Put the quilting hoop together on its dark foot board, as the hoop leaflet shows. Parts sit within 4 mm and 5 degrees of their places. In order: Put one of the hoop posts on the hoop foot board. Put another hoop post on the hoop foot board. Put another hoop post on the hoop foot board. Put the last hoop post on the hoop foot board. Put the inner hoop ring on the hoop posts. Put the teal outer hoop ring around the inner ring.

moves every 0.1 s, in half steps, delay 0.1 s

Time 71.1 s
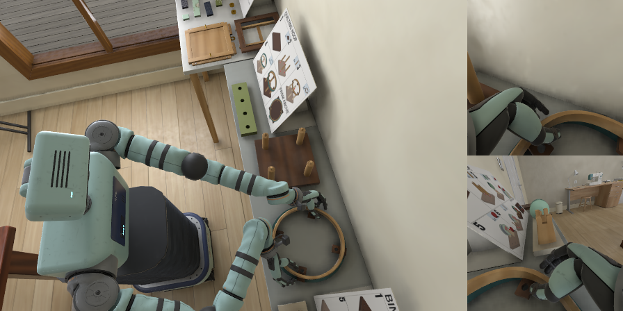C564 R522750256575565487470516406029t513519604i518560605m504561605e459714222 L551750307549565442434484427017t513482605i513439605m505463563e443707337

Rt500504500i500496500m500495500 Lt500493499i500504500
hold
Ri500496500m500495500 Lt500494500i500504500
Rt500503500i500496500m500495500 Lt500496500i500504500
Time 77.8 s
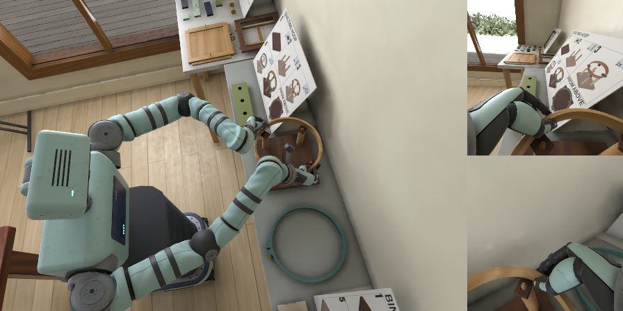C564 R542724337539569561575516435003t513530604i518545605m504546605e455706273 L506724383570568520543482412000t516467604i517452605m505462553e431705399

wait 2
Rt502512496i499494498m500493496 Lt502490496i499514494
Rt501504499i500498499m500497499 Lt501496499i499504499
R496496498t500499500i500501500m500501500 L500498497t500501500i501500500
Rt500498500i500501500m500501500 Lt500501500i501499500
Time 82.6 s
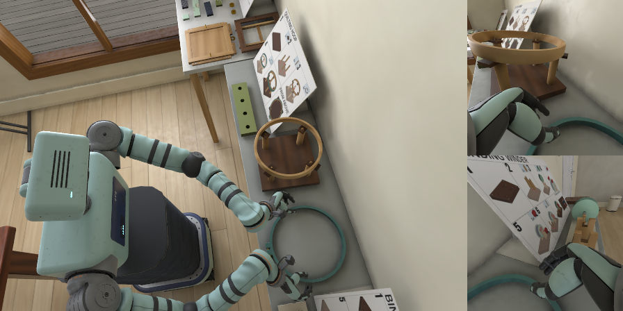C564 R531744250568567530521522405024t513521605i518558605m503558605e439742224 L526744311572567484498478402014t513479604i513442605m505464562e439719344

R499494506 L497498505
hold
L498496504
R498496501
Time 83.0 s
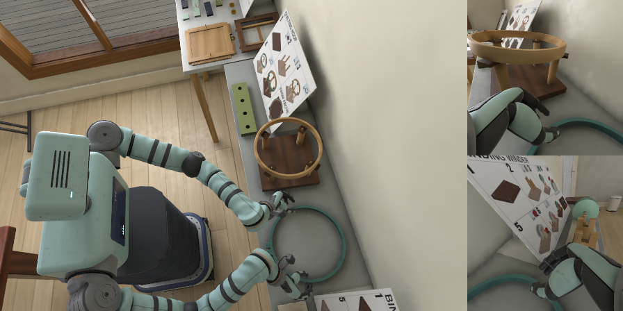C564 R532744250568567530521522405024t513521605i518558605m503558605e439742224 L526744312572567484498478402014t513479604i513442605m505464562e439720344

hold
R501504502 L498504501
R510522502 L507522502499502498500
R514536502 L513538503e498500488
R510538502 L510540502e501494492
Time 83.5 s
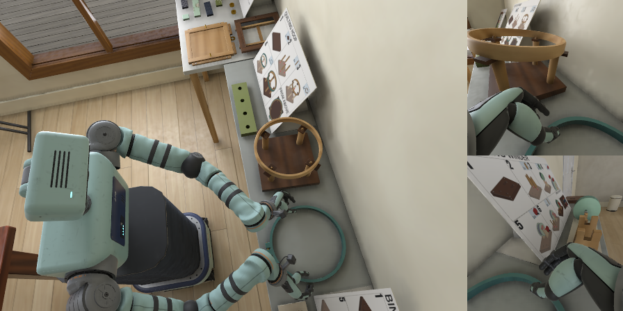C564 R533747250568567530521522405024t513521605i518558605m503558605e439742225 L527747312572567483497478402014t513479604i513442605m505464562e438721343

R504532505 L503532500e499496493
R498520507500500500500 L497520497e501496492
R498510510 L497510493e501492489
R498502514 L498502491e503488485
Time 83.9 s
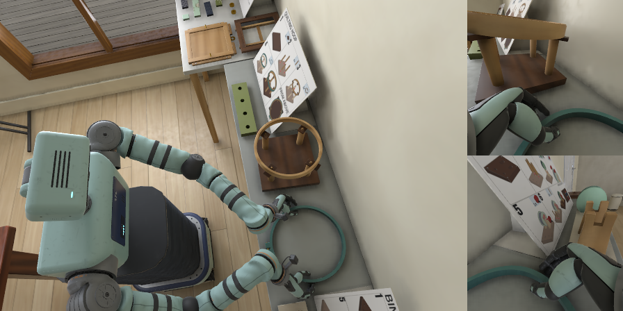C564 R535755251568567530521522405024t513521605i518558605m503558605e437744227 L528755311572567483497478402014t513479604i513442605m505464562e439720342

R497496513 L498496491e502486486
R498496507 Li500501500
L497496500
Li500505499
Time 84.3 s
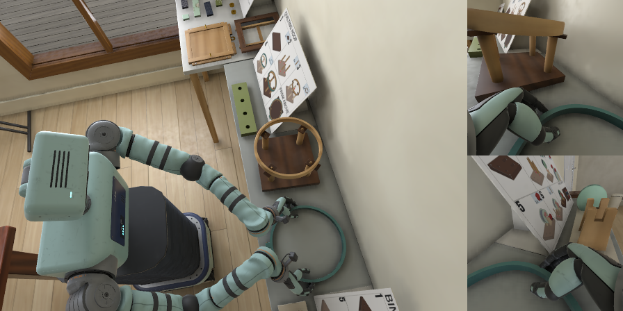C564 R535755253568567530521522405026t513521605i518559606m503560605e437744229 L529756309572567483497478402015t513479604i513439606m505464562e439718340

Ri500498500m500498500
R497490503m501497500 L498490501i500506499
R498476504 L498474501i500506499
R497454505i500497499 L497454503i501507499e514480514
R495426509m500496499e531470491 L495428507
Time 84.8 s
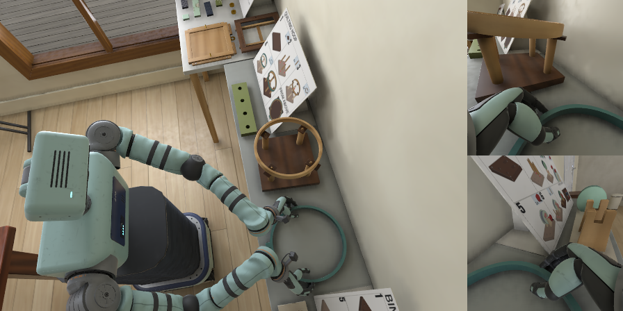C564 R535754253568567530521522405027t513521605i518560606m504560606e438743229 L529754310572567483497478402015t513479604i512439606m505464562e440717341

R496406514498500501500i500496499 L496408511i501508499
R496392514m500495498 L497394513498502501500
R494388518501502502500m500495498 L497388515i501508498
R493388523 L495386519500502500500i501508498
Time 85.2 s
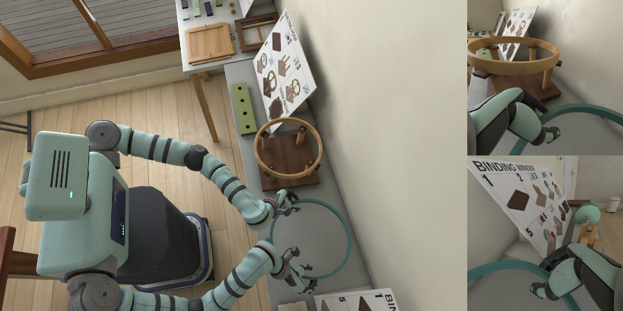C564 R534735255567568529520521404026t513521605i518559605m504559606e446735226 L529736311572567482497478403014t513479604i512440606m505464562e444709347

R492392538i500496499 L494392531500502500500i501509498e515458529
R488404558498500501500 L491406553498502501500e508476542
R485424581m499495498 L487426577e501498556
R483450601501502502500 L485452597500502500500e491516566
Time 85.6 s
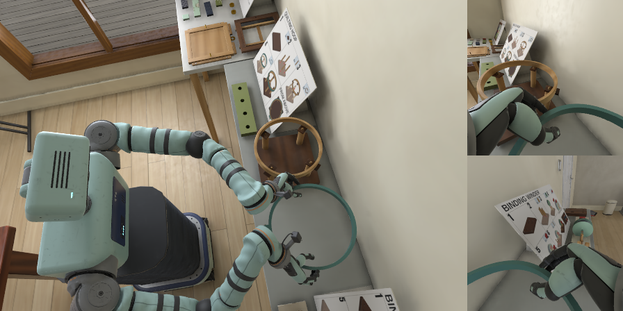C564 R533714262567568529519522404026t513521605i518559605m504559605e457720228 L528714319571568481496477403014t513479604i512440605m505464562e447700356

R479474612 L486476607i501510498e486524575
R478486613m500495499 L484488608501502502500e478532572
R478492613500500500500i500496500 L482496609e474536567
R478492613m501495499 L482496609
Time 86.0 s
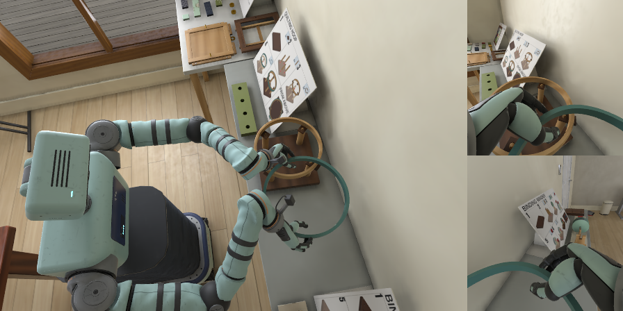C564 R529708284567569528517522404025t513521605i518558605m503558605e462709240 L525708341570568480495477403014t513479604i512441605m505464562e444705372

R478494613501500502500 L483496606500502500500i502510498e468536556
R478494613 L483496606e466536548
R478500613501500502500m500494499 L483502606e466542535
R478510610 L483512603498502501500i501511498e464544526
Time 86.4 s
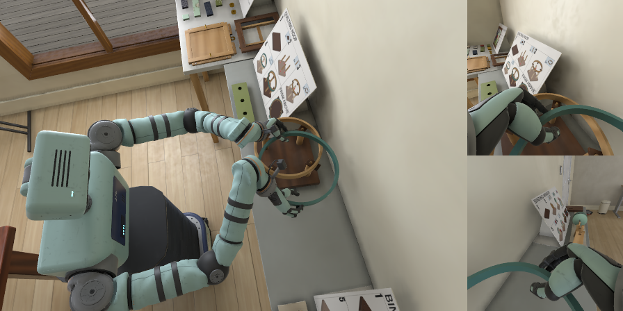C564 R525708308567569527516522404025t513521605i518558606m504559605e461704261 L521708366570569479494477403014t513479604i513441605m505464562e436712386

R478520597500500500500e458476595 L484522592e467546514
R480520575i499495499m500494498e467472568 L488522568e476540502
R486516547e477480544 L493518542503500500500e484528500
R491506520 L496508514
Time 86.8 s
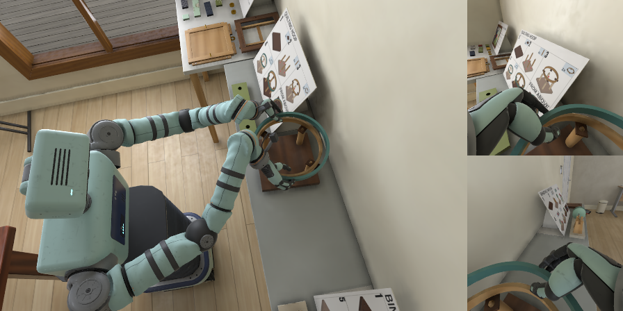C564 R521712329567570525515521403025t513521605i518558606m503559606e453698280 L518713386569569478493476403014t513479604i513441606m505464562e428721390

L497500500
Ri500495498m501493498 Li502512497
hold
R496496501
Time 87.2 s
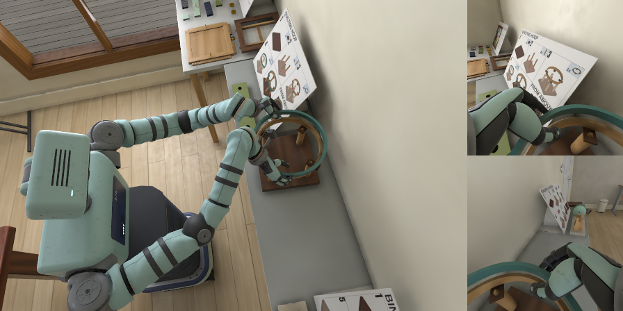C564 R521713332567570526515521403025t513521605i517558606m503558606e452698282 L517714389569569479493477403014t513479604i513441606m505464562e427723391

Li501512497
Rm500493497
hold
hold
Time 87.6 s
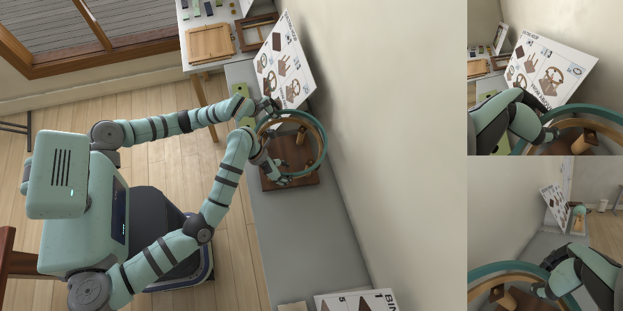C564 R521714332567570526515521403025t513521605i518558605m504558605e451698282 L517714389569569479493477403014t513479604i513442605m505464562e427723391

R492506496503500497500 L494504489500500497500
R489518493506500495500e506520482 L493512488503500495500
R492520493i500495500e506514485 L496516488i502513497
R495518497502500499500m499494498e502508496 L497516490
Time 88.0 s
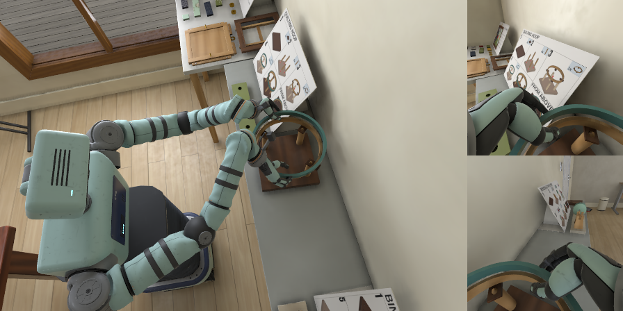C564 R520716331568568527516523404025t513521605i518558605m504558605e452700280 L517716389570568480493478403014t513479604i513442605m505464562e426725390

R496516501i500496500e498506501 L497516493
R497514503e497504503 L498516494
R496514501e497504503 L498516494i501513497
R494514499e496504501 L498514494
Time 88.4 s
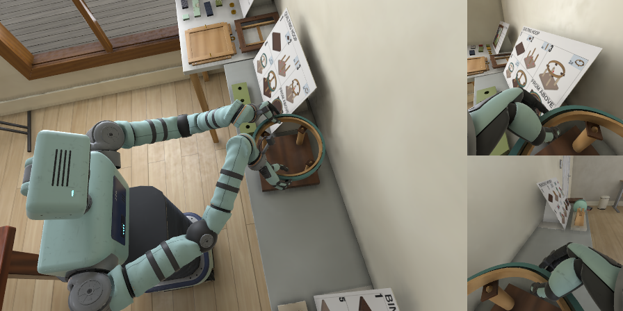C564 R521721331568568527515523404025t513521605i518558606m503558605e453702279 L517720388570568480493479402014t513479604i513442605m505464562e425728389

R494506499m501493499 L498506494
Ri500495499
hold
L499498493
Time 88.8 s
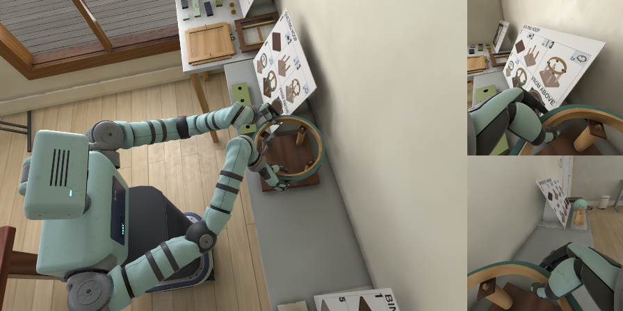C564 R520723331568568527516523404024t513521605i518558606m504558605e453702278 L517723388571568480493479402013t513479604i513442605m505464562e424729389

hold
R497498500 L497498497
Rt500498500i499498499m500497499 L497498503t500503500i501509498
R497498497t500495500i499503499m500501499e503494497 L499498506t500505500i501505498
Ri499504499m500503499e506492495 L499496506i501502499
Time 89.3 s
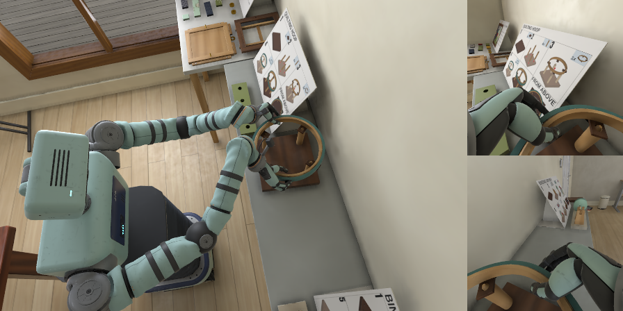C564 R520723331568568527516523404024t513520605i518557605m504557605e453702278 L517723389571568480493479403013t513480604i513444605m505464562e423730389

R497494497i499505499m500504499 L497494503i500500499
R497488497i500504500m500504500 L496490501i500497500
R496474495500498500500i501503501m500503501 L496480498t500501500i499492501
R496458495500494497500m500502501 L497470497i499492501
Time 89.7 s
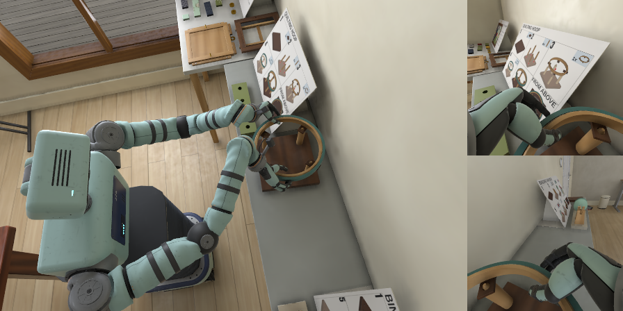C564 R520722331568568527516523404033t513516605i517562604m504561604e454701277 L517723390570568480493479403016t513484604i513446604m505464562e423729389

R494448492498484491500 L496460498502500496500
R486446488496474488500m500501500 L493452498507498492500i500497500
R474452480496470488500 L478448495510496490500
R461460470496468485500 L461446496511494488500
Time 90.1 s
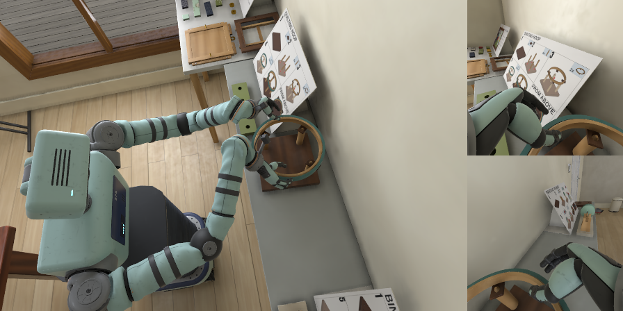C564 R519712330568565534528520406035t513516605i518563605m504563605e458699271 L516715390572566482493481402021t513484604i513438605m505464562e425726391

R451466465496466485500e523510417 L446452497511494488500
R447470463494466487500 L438464496511496488500
R446472464494468487500 L433468497510496490500
R446474464494468487500 L435468499510494490500
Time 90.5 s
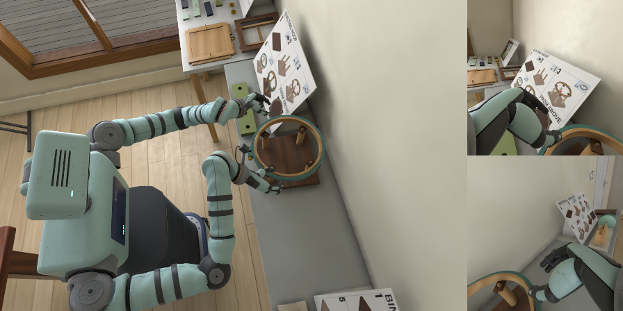C564 R509705324564559550553513416035t513516605i518563605m504563605e464701253 L506705390579561490495490401021t513485604i513437605m505464562e421725398

R446474464494468487500 L439470498510494490500
R448474465496468488500 L446474497508496491500
R459478471497474490500 L459480497507498492500
R471484480498482491500 L470484498505498496500
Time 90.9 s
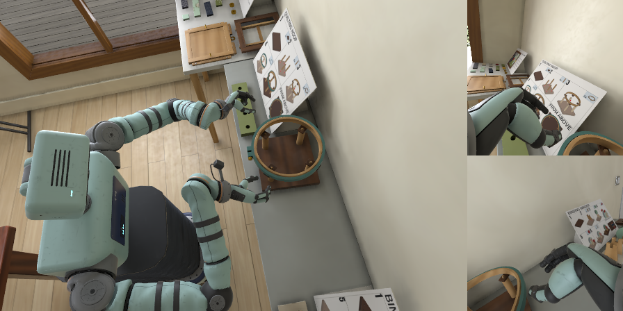C564 R497699316556554562573503432035t513516605i518563605m504563605e464704238 L493699390584555497498497400021t513485604i513437605m505464562e414722406

R486490488 L483492498
R495494497500498500500
L499498498500500500500
L499496498
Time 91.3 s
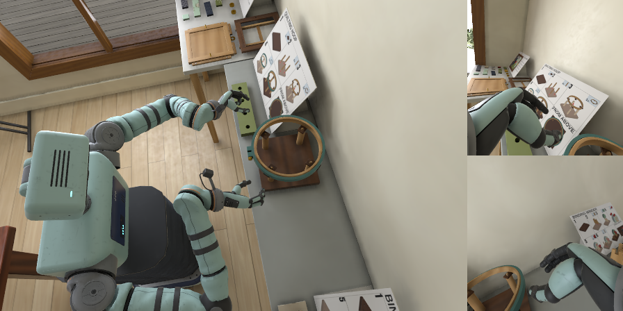C564 R494697314553553567578500438035t513516605i518563605m504563605e464705234 L489698389585553499499499400021t513485604i513437605m505464562e413720409

hold
hold
R496498495 L497496497
R498498494 L498496494
hold
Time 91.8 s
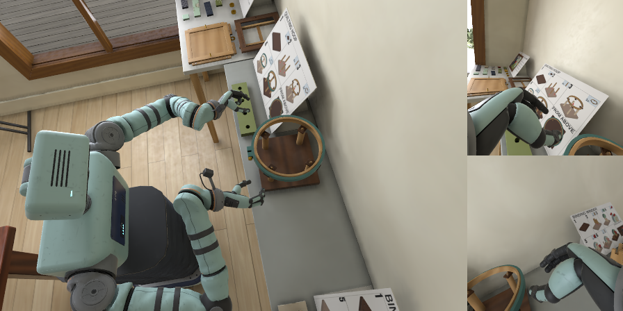C564 R494698313553553566578500438035t513516605i518563605m504563605e464705233 L489698389585553499499499400021t513485604i513437605m505464562e413720409

hold
hold
hold
hold
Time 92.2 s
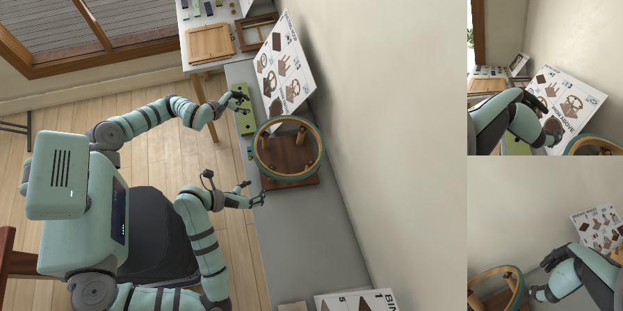C564 R494698313553553566578500438035t513516605i518563605m504563605e464705233 L489698389585553499499499400021t513485604i513437605m505464562e413720409

hold
hold
hold
hold
